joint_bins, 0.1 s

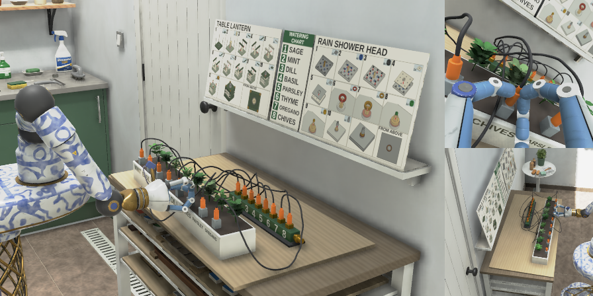R joints 107 60 33 118 -90 -58 96, 389 -382 980, 100 -5 -6, -5 -100 0, 6, tips 0 -14 132, 7 6 132, -3 9 131. Torso joints 576. Base. Camera -369 -1752 1623, 51 81 -31, 85 -53 0

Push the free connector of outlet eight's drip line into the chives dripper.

128 127 128 129 128 128 128 4 128 128 128 128 128 128 128 128 128 128 128 128 128
